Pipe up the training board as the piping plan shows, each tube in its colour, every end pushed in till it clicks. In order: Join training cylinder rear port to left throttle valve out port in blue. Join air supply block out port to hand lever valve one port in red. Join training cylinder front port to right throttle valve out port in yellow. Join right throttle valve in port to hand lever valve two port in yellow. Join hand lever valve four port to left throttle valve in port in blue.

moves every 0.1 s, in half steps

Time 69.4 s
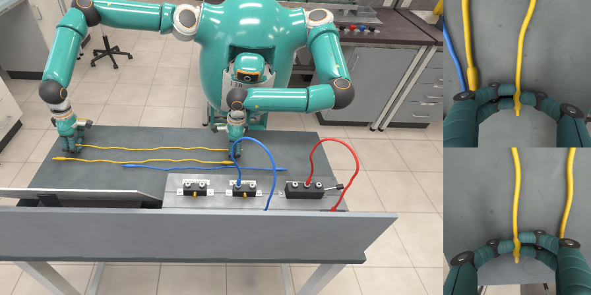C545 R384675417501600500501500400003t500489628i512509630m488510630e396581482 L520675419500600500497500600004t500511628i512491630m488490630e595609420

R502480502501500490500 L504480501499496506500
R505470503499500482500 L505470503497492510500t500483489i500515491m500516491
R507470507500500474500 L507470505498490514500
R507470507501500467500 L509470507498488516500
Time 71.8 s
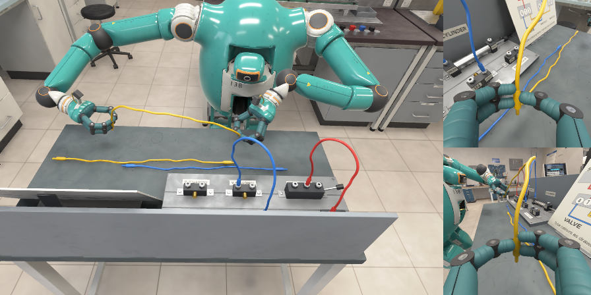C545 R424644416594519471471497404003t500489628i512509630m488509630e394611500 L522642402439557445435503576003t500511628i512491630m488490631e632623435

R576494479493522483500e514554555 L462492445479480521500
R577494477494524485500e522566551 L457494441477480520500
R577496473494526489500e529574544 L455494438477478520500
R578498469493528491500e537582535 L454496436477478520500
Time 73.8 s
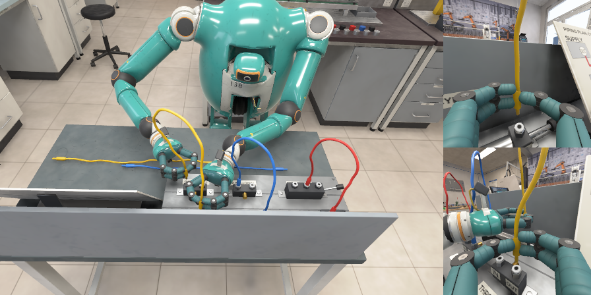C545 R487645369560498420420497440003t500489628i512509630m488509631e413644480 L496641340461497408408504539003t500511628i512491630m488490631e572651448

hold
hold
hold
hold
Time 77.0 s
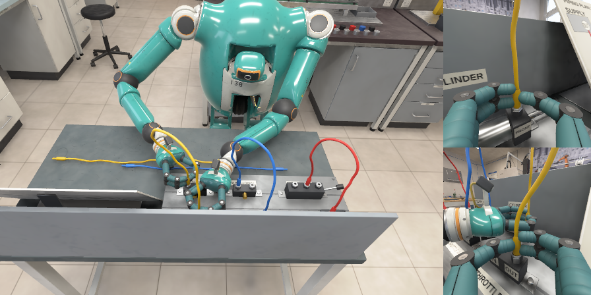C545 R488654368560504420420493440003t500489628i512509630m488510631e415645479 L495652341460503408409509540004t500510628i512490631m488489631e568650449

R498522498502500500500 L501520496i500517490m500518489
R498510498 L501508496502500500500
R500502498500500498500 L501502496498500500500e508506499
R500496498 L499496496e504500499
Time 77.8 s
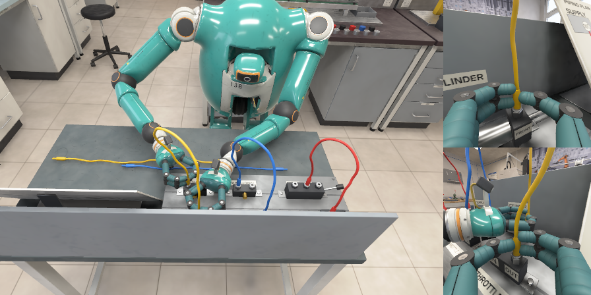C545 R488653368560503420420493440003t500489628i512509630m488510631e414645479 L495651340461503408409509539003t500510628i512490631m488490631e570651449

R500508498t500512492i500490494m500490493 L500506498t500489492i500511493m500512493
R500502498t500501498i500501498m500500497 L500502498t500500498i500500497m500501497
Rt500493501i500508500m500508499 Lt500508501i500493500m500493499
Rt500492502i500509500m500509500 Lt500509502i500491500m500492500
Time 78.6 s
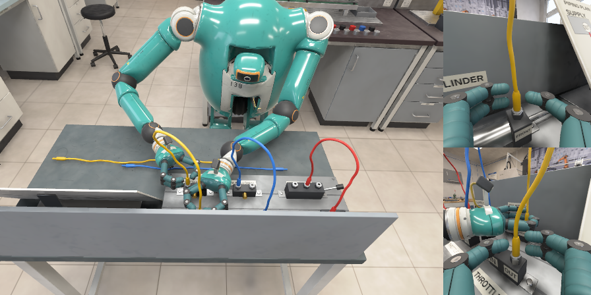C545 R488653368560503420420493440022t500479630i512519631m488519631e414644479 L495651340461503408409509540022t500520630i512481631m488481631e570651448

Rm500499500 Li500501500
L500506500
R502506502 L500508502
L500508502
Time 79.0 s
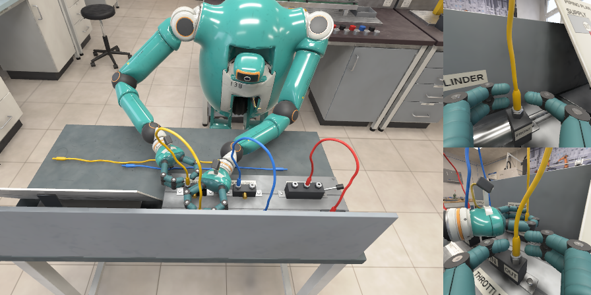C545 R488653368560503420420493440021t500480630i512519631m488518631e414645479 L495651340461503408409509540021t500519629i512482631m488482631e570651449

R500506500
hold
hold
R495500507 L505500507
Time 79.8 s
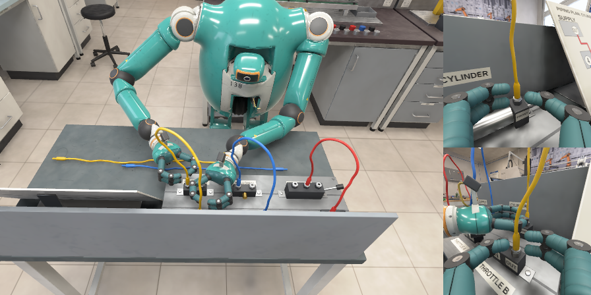C545 R485652371562505421422493438021t500480630i512519631m488518631e411642482 L499650348457505410410508543021t500519629i512482631m488482631e579656451

R486482516507490505500 L537486586509520495500e611514500
R490480514509488507500 L540486593511522494500
R490482512509488509500 L540486593513524494500
R490484512509488509500 L544486595513522492500e607484499
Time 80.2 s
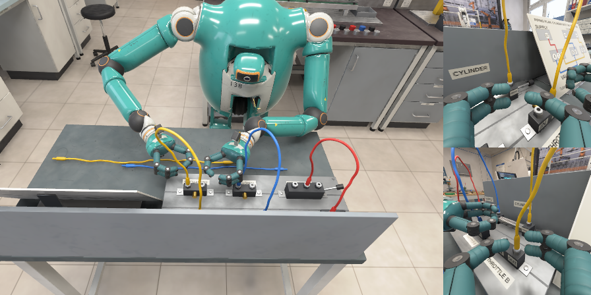C545 R482648374567514427427493431021t500480630i512519631m488518631e404630481 L506646367443513419419507558019t500519629i512482631m488484630e603658452

R492488513509488509500 L548490598511520490500e604478503
R488488512509488509500 L547492590513520490500m500495501
R479492509510486511500 L537494574513522490500m500497501
R466494505512484512500 L523494549512524488500m500499500
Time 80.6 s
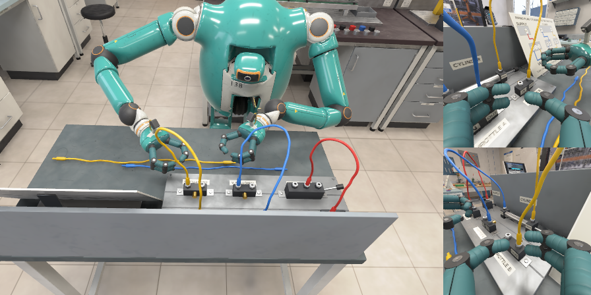C545 R479646377573524436435494424021t500480630i512519631m488518631e400621480 L515644387432524430430508571020t500519629i512482631m488482631e623651452

R458494502512484512500e489460493 L514496530514526486500
R450496501512482514500 L508496513514526484500
R444496502513482518500 L503496504514528484500e534398443
R438494505513482518500 L500496498514528482500
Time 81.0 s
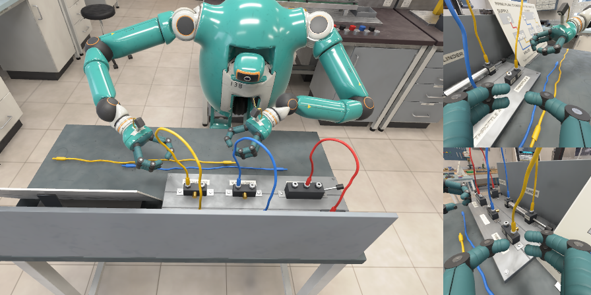C545 R469645378577538448446494416021t500480630i512519631m488518631e398612478 L516643392423538448447507584020t500519629i512482631m488482631e633634442

R434496505513480520500 L502496498515526480500
R432500506513480522500 L500498502515526478500
R430498508514480524500 L500498502513526476500
R427500510514480524500 L501500504512522474500
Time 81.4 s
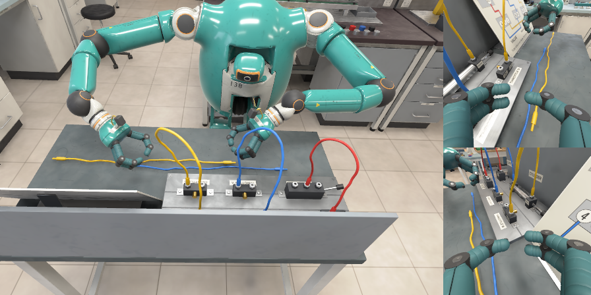C545 R455645380576553462458495409021t500480630i512519631m488518631e398605475 L516643392422553465463507593020t500519629i512482631m488482631e634612432

R425502511512480527500 L499500506512522472500
R425504511510480527500 L497504507512520472500e465438471
R421506513510480529500 L495506507510518472500
R421510515510482529500 L495508509510516470500
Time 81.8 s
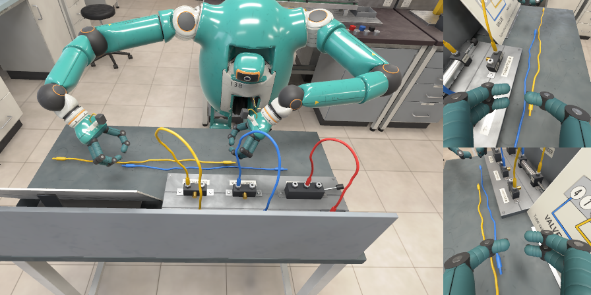C545 R436646383566572480476496403021t500480630i512519631m488518631e399601470 L516644394433572483481505598020t500519629i512482631m488482631e627598425

R421512515508484529500 L497512510508514471500
R422514517507484531500 L495514511506512469500
R420516520507484531500 L495518509506510469500
R418520520507486531500e503482492 L495520509506508469500
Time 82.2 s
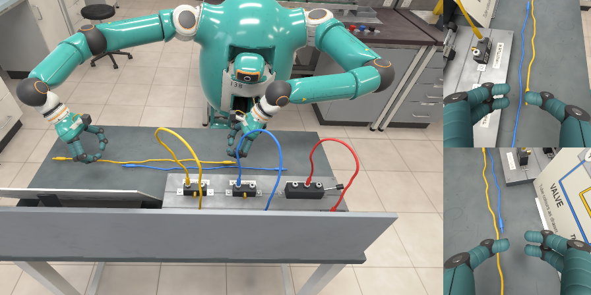C545 R418649387550586492488497401021t500480630i512519631m488518631e400598466 L515648397450586493491503600020t500519629i512482631m488482631e617593421

R416526520505486534500e501482494 L495526511505506467500
R414528522505488534500 L494530513503504467500
R415530524503490534500 L494532513503502467500
R415536526503492534500 L494538513503502467500
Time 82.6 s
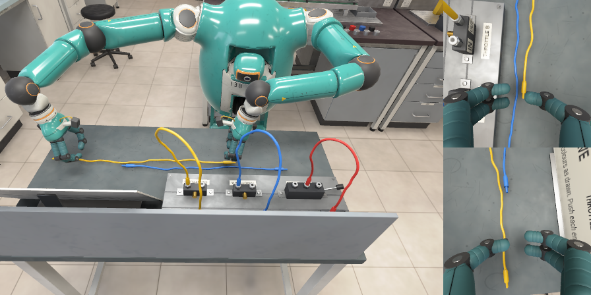C545 R398656392528596498498499400021t500480630i512519631m488518631e400596466 L514655400473596497495501600020t500519629i512482631m488482631e603590418

R415538526501492534500 L494540513503502467500
R424536523500494530500 L496536513502500469500e433494499
R438532519501496524500 L497532510501500476500
R456524514501498518500 L497524508502500484500
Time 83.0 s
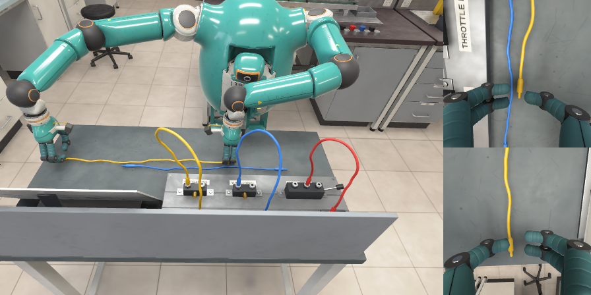C545 R381663397506600500503499400021t500480630i512519631m488518631e399596469 L513663402495600499496500600020t500519629i512482631m488482631e589590418

R475516510500500512500 L499518506501500490500
R488504504 L500506502499500494500
hold
hold
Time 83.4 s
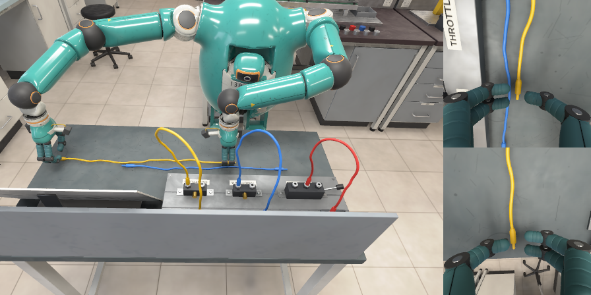C545 R377665399500600499503499400021t500480630i512519631m488518631e399596470 L513666403500600500496500600020t500519629i512482631m488482631e585591418

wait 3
R500498500 L498498498
L498496498
hold
hold
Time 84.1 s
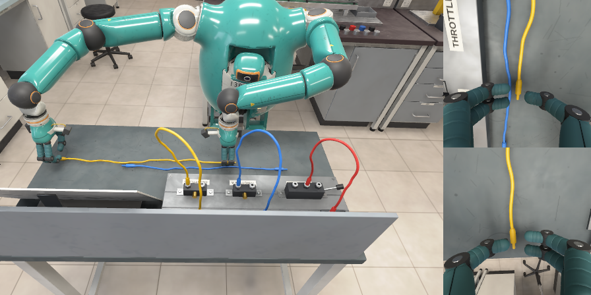C545 R377665399500600500503499400021t500480630i512519631m488518631e399596470 L513665403500600500496500600020t500519629i512482631m488482631e585590418

R498508502 L500512502
R497520507 L498522502
R497530510502500500500 L499532504
R497530508 L499534506
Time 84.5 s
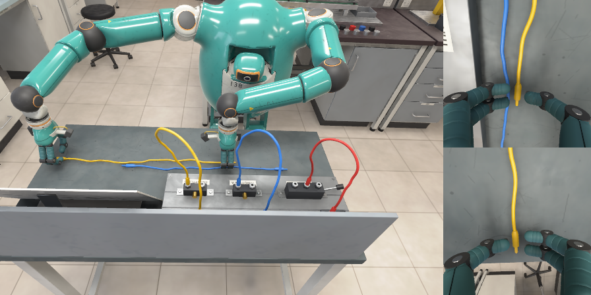C545 R377670400500600500502500400021t500480630i512519631m488518631e399597470 L513670404500600500495500600020t500519629i512482631m488482631e585593418

R499524504 L499526508500502500500
R500514502 L500514512
L501506518
R500502500 L499502520
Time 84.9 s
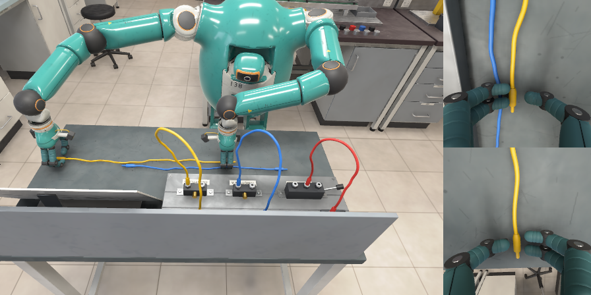C545 R376673401500600500502500400021t500480630i512519631m488518631e399599470 L513673407500600500496500600020t500519629i512482631m488482630e585595418

R500504500 L499502518
R500506500 L500506514
R500506500 L499508508
R500506500 L501506504
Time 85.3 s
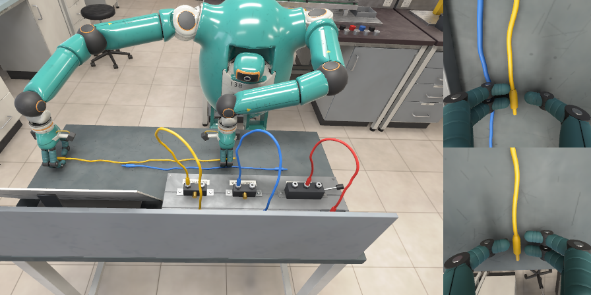C545 R376674401500600500503500400021t500480630i512519631m488518631e399600470 L513674409500600500496500600020t500519629i512482631m488482630e585596418

L500504502
hold
hold
R500502500
R500504500 L500504502502500500500
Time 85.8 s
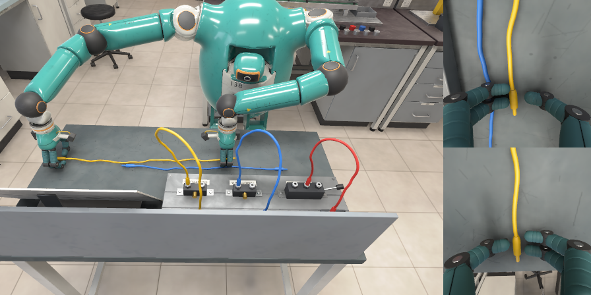C545 R376674401500600500503500400021t500480630i512519631m488518631e399600470 L513674409500600499496500600021t500519629i512482630m488481630e585596418

R500504500 Lm500501500
R500506500
Rt500505500i500495500m500495500 Lt500495500i500505500m500505500
R500506500
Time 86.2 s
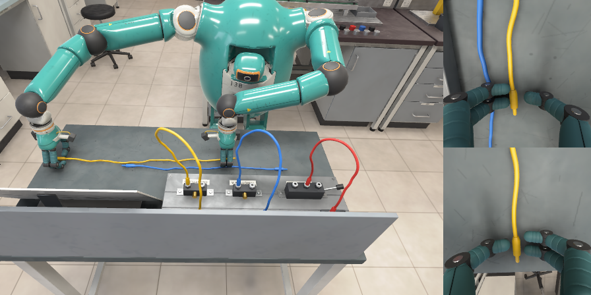C545 R376675401500600500502500400017t500482629i512517630m488516630e399600470 L513674409500600500496500600018t500517629i512483630m488483631e585596418

Lm500505500
Rt500503500i500495500m500495500 Lt500497500i500505500m500505500
Rt500503500i500496500 Lt500498500i500505500m500505499
Ri500496500m500496500 Lt500497500i500505500m500505499
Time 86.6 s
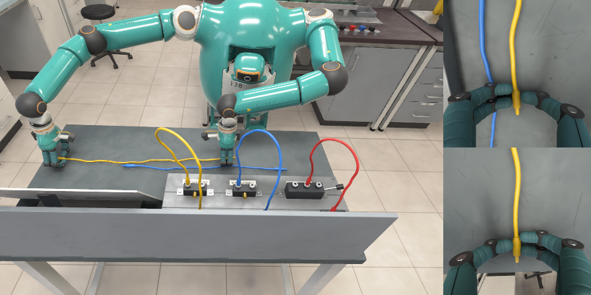C545 R376675401500600500502500400008t500486629i512511630m488512630e399600470 L513674409500600499496501600010t500513629i512486631m488486631e585596418

R500506500t500498500i500496500m500501500 Lt500497500i500505500m500505500
Rt500499500i500500501m500500501 Lt500497500i500505500m500505500
Rt500506497i500496498m500495498 Lt500502500i500505500m500501500
Rt500514492i500491495m500490495 Li500503499m500500499
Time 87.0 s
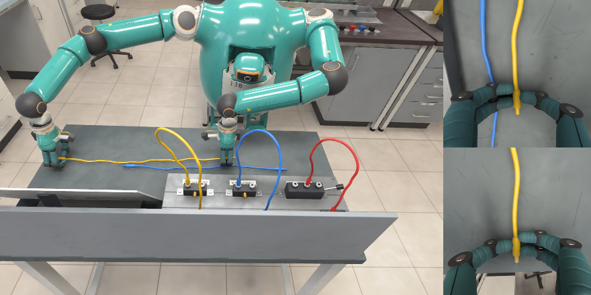C545 R376675400500600500502500400006t500486629i512510630m488511630e399600470 L513674409500600499496501600008t500513630i512488631m488488631e585596418

R500506502t500518488i500487492m500486492 Lt500493496i500506496m500507496
Rt500517489i500486492m500485492 L501504504t500485491i500512493m500513493
Lt500481487i500516490m500517490
Li500515491
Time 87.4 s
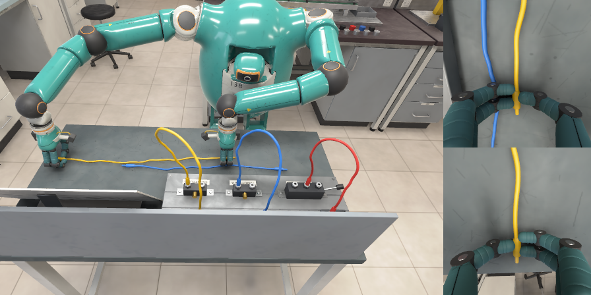C545 R376675400500600500502500400003t500489628i512509629m488510629e399600470 L513674409500600500496500600004t500510628i512489630m488489630e585596418

R500506502i500486492 Lm500516491
Rt500516489
Li500515491
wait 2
R502498500 L500496500501500504500
R504488497501500496500 L504488497501500508500
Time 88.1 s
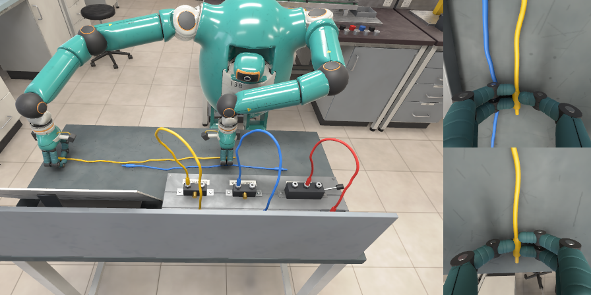C545 R376675400500600500502500400003t500489628i512509629m488510629e399600470 L513674409499600500496500600004t500510628i512489630m488489630e586596418

R509476493501502492500 L509478493500500516500
R512468488498502488500 L514470488500500526500
R518470487500504486500 L518470485499500535500
R520472485500506484500 L520474483497500539500
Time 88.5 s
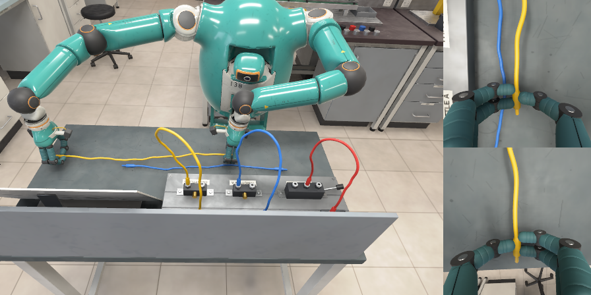C545 R379669398509600500501500400003t500489628i512509630m488510630e400599468 L515667407480598499496500600003t500510628i512490630m488489630e600595418

R524472482499506482500 L520476483498498541500
R524472484499506480500 L520476481498498543500
R528474486499508480500 L518476481498498545500
R531474488499510480500 L518478483498498545500
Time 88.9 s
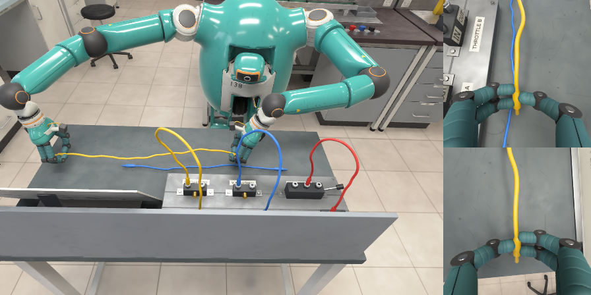C545 R385662395523597498495499400003t500489628i512509630m488510630e401599464 L519661402450586496495501600003t500510628i512490630m488489630e620601423

R531474488499512480500 L516478484498498543500e572530536
R533476489499514480500 L516478482498496543500
R537476489497514480500 L514478482496494541500
R539476490495516479500 L514480482496492541500
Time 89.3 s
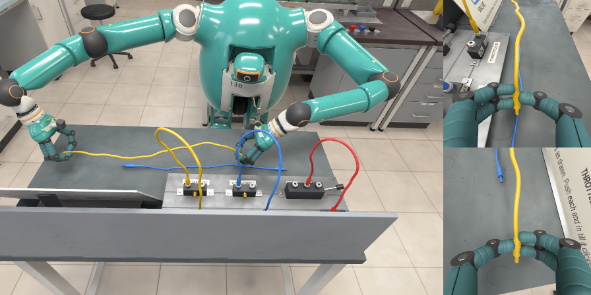C545 R393656392537593494485499401003t500489628i512509630m488510630e401599464 L522655398425566492491502600003t500510628i512490630m488489630e635608431

R541476490495520477500 L514480482494492543500
R545478490495522477500 L513480480494490541500
R549478489493522477500 L513480480494486539500
R549478491491524477500e482488543 L511480480492484540500
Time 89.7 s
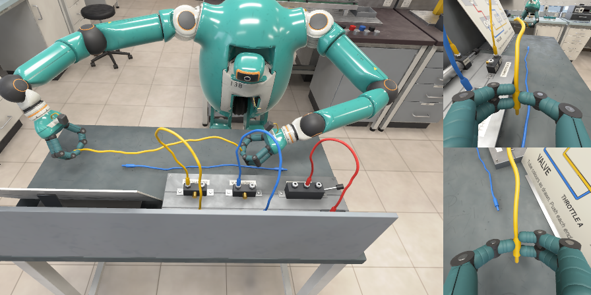C545 R404651389551584483470499405003t500489628i512509630m488510630e399599470 L525650392410540483482502598003t500510628i512490630m488489630e643620441

R553480492488526475500 L512482482491482536500
R557480492488528475500 L514482482491480534500
R560480493486530476500 L514480482488476530500
R564484495485532478500 L514486482490474526500
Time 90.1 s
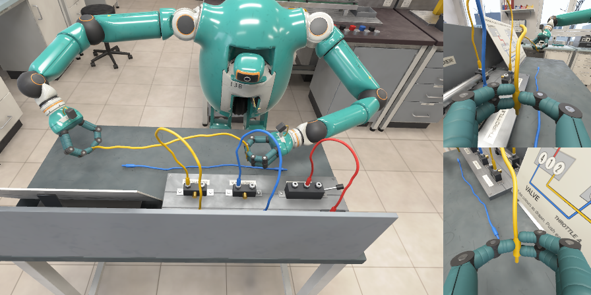C545 R417646387560572464450498413003t500489628i512509630m488510630e395595482 L529645388407515466466503594003t500510628i512490630m488489630e645634451

R568486494483534478500 L514488482489470522500
R572488494483534480500e493478549 L514488484491468520500e512464488
R574490495481534482500e494488543 L514486486490466518500e507476491
R574490495481534482500 L516492484492464511500e499466476
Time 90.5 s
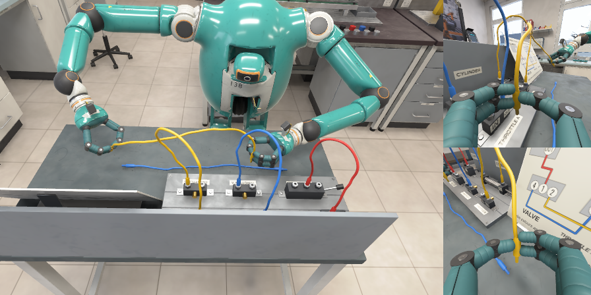C545 R431643386558559443431497427003t500489628i512509630m488510630e393589492 L532642384415499447447504585003t500510628i512490630m488489630e647631452

R574494497482536484500 L516496486495462507500e494474473
R576492495480536487500 L518488483495460505500e488498484
R570496496480532489500 L518498487496462503500e481516493
R562492495480530491500e504498469 L517494490496464503500e477520493
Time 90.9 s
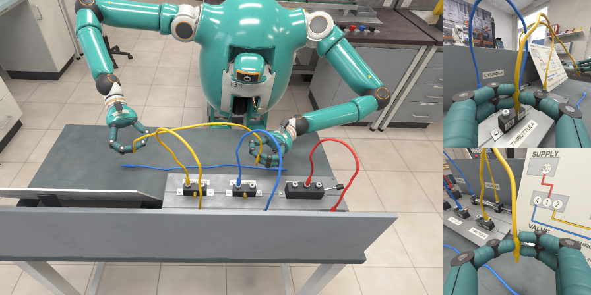C545 R449641385544542420413498451003t500489628i512509630m488510630e394583491 L537640380437492423423504563003t500510628i512490630m488489630e645629448

R556496494481530493500e501530467 L515494490496462503500e471526494
R558504496481532495500 L517498490498460500500
R560498495481532495500 L517496490500458500500
R558502498483532496500 L519498489502456500500
